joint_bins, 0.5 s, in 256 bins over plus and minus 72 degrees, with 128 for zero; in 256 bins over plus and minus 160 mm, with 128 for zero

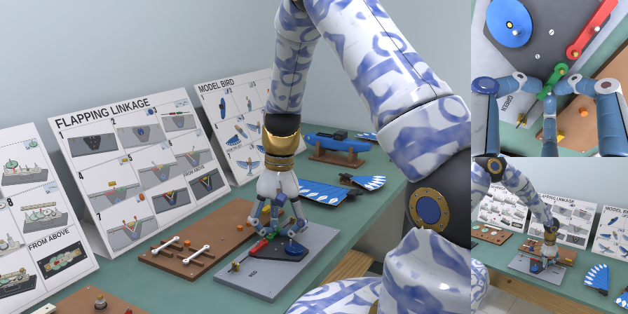R joints 6 42 -16 106 21 36 -56, 492 -142 17, 0 3 -100, 94 35 1, 14, tips 0 -19 132, 12 7 132, -11 7 132. Torso joints 523. Base. Camera -156 478 485, 74 -59 -32, -62 -79 1

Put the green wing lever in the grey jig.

128 128 128 128 128 128 128 68 128 119 129 134 132 128 121 132 128 128 128 128 128
